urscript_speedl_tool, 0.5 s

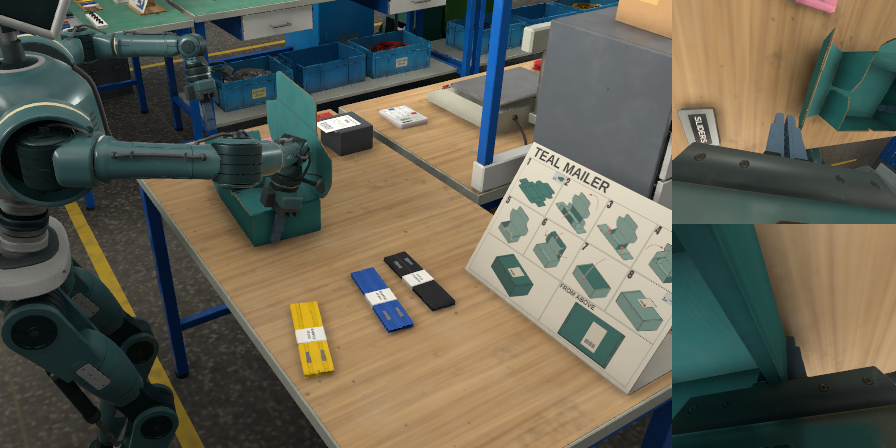R -153 829 1281, -24 96 -12, 44 0 -90, 9. L -345 721 1652, 16 94 -29, 42 -33 -85, 3. Base. Camera 849, -1 53 85, 100 1 0

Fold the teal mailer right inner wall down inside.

speedl(in_tool([0.000, 0.000, 0.000, 0.00, 0.00, 0.00]), a=5) # right
rq_move(255) # right
speedl(in_tool([0.001, -0.005, 0.137, -0.56, 0.01, -0.01]), a=5) # left
rq_move(240) # left
set_base([0.000, 0.000, 0.000])
